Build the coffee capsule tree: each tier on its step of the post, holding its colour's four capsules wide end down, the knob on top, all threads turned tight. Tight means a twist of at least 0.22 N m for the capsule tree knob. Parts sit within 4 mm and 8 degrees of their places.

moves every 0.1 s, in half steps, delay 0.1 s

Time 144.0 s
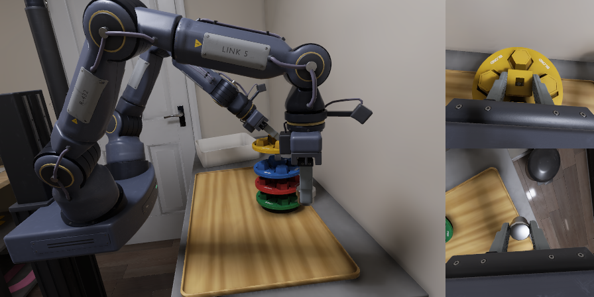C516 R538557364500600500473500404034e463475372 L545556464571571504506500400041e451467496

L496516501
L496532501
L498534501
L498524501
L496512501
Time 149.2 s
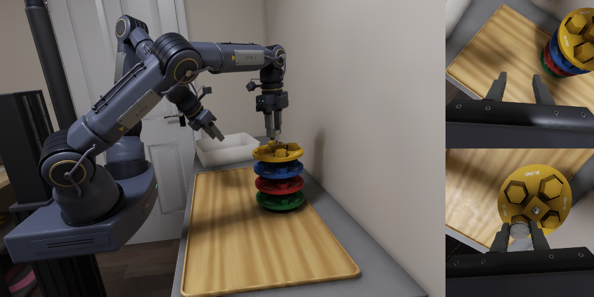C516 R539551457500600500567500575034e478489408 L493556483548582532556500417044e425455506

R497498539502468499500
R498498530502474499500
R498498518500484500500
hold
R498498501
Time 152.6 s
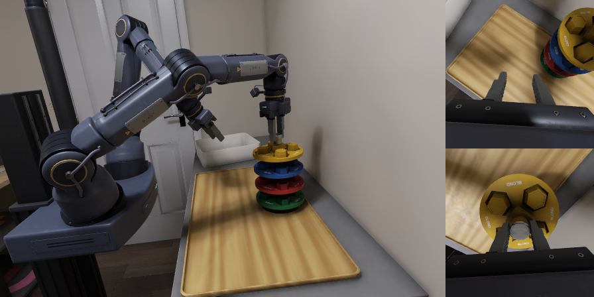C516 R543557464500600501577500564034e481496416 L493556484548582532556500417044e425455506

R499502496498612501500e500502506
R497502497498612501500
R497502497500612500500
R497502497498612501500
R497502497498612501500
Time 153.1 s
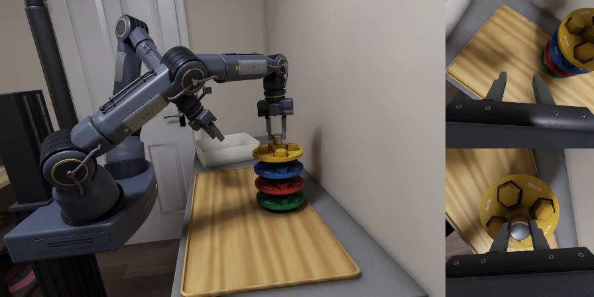C516 R543557464500600500591500458034e480494418 L493556484548582532556500417044e425455506

R497502497500612500500
R497502497500614500500
R497502497500612500500
R497502497500614500500
R497502497500614500500
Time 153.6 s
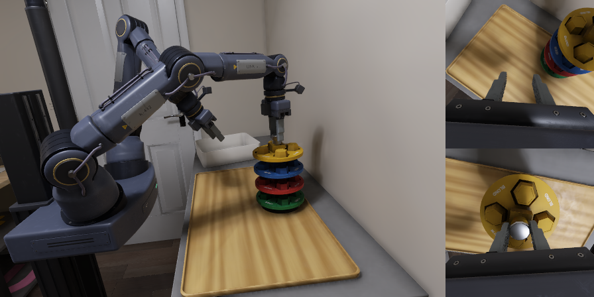C516 R543557464500600500511500401034e478493421 L493556484548582532556500417044e425455506

R497502497500614500500
R497502499500612500500
R497502499500612500500
R497502499500612500500
R497502499500614500500
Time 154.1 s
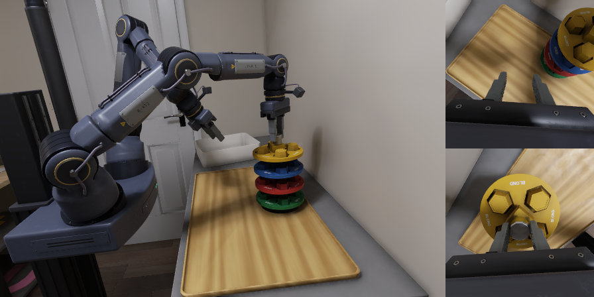C516 R543557464500600500421500439034e476492424 L493556484548582532556500417044e425455506

R497502499500614500500
R497502499500612500500
R497502499500612500500
R497502499500612500500
R497502499500604500500
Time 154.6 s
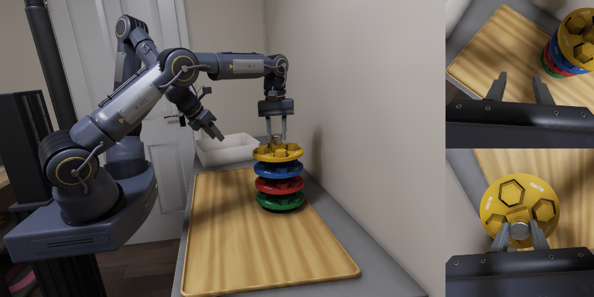C516 R543557464500600500407500537034e474492427 L493556484548582532556500417044e425455506

R497502499500566500500
R497502499500526500500
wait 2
R497502499500500500510
R497502499500500500508
hold
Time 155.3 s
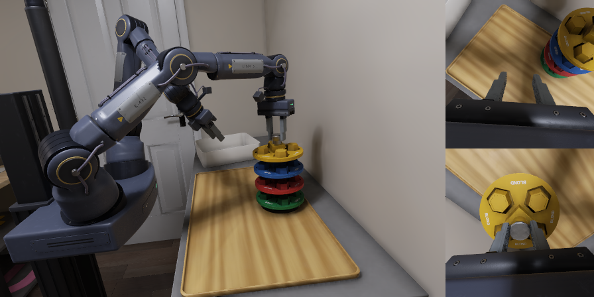C516 R543557464500600500422500563034e474492428 L493556484548582532556500417044e425455506

hold
hold
hold
R497498499500492500500
R497498499500456500500
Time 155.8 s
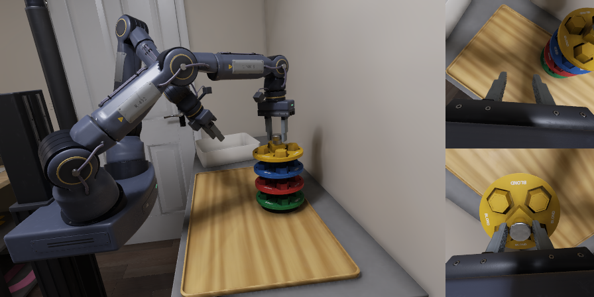C516 R543557464500600500421500561042e474492428 L493556484548582532556500417044e425455506

R497498499500418500500
R497498499502400499500
R497498499502396499500e510504481
R497498499500394500500
R497498499500396500500
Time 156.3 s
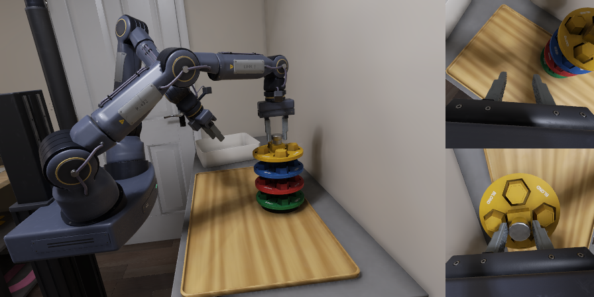C516 R543557464500600500402500479042e476492424 L493556484548582532556500417044e425455506

R497498499500396500500
R497498499500396500500
R497498499500394500500
R497498499500396500500
R497498499500396500500
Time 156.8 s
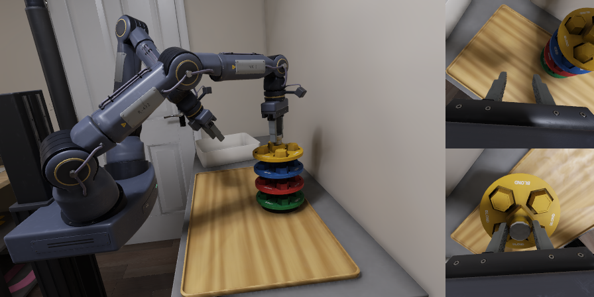C516 R543557464500600500453500412042e477493423 L493556484548582532556500417044e425455506

R497498499500396500500
R497498499500398500500
R497498499500394500500
R497498499500396500500
R497500499500396500500
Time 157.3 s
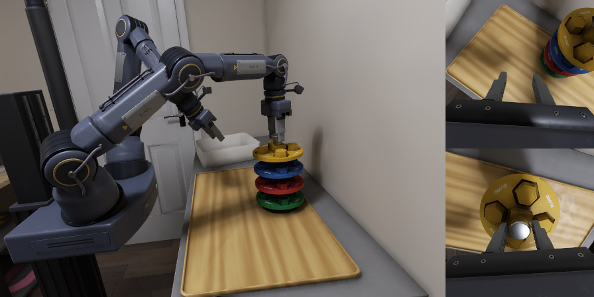C516 R543557464500600500554500416042e478494420 L493556484548582532556500417044e425455506

R497500499500394500500
R497498499500394500500
R497498499500396500500
R499498498500394500500
R497498499500396500500
